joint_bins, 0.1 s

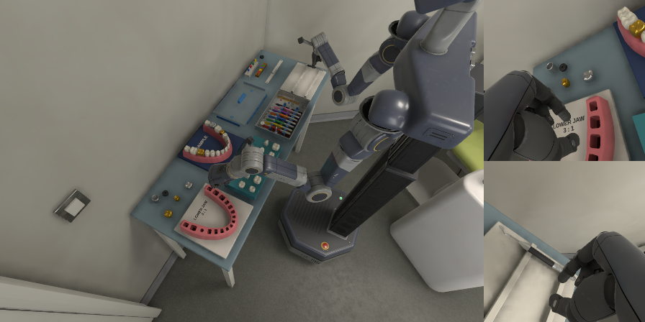R joints 17 23 24 84 -38 -81 48, 405 -534 87, -1 1 -100, -2 -100 -1, 7, tips 15 31 124, 15 63 126, 6 44 75, -10 40 66, -21 39 60. L joints 45 24 -13 101 15 -88 -12, 475 415 174, 0 0 -100, -97 -26 0, 8, tips 15 -31 124, 15 -63 125, 6 -44 75, -10 -40 66, -21 -39 60. Torso joints 710. Base. Camera 201 781 1025, 25 -48 -84, -89 -46 0

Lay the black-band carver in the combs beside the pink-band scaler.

136 133 130 117 128 137 124 19 128 128 128 128 128 128 128 128 128 128 128 128 128 128 128 128 128 128 128 128 128 128 22 128 128 128 128 128 128 128 128 128 128 128 128 128 128 128 128 128 128 128
